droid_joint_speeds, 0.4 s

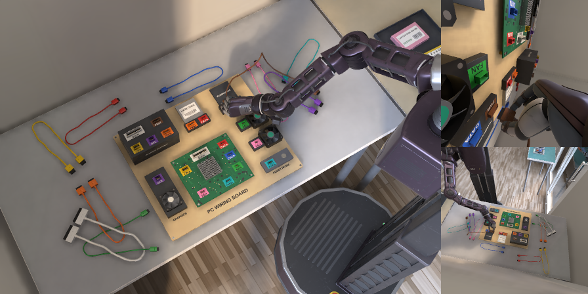R joints 63 13 -107 77 -12 -45 36, 591 57 61, 79 -26 -56, 33 94 2, 11, tips 14 23 105, 13 55 105, 6 38 52, -9 36 47, -19 35 42. Torso joints 735. Base. Camera 138 743 1583, 22 -33 -92, -78 -62 3

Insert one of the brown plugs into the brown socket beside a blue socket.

[-0.07, -0.08, -0.06, -0.09, -0.23, -0.16, 0.10, 1.00, 0.000, 0.000, 0.000, 0.000, 0.000, 0.000, 0.000, 0.000, 0.000, 0.000, 0.000, 0.000, 0.000, 0.000, 0.000, -0.001, 0.000, 0.000, 0.000]
